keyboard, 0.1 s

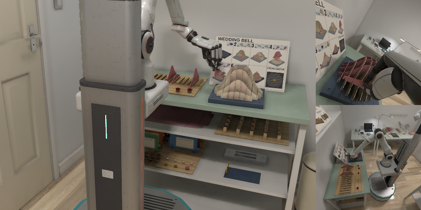R 318 464 1829, 28 95 -9, 87 -29 -40, 0, tips 22 57 176, 24 75 178, 9 64 89, -14 61 80, -31 60 72. Base. Camera 1372, 1 35 94, 100 -2 0

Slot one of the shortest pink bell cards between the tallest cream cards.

> d6 f4 s6 q1 l1
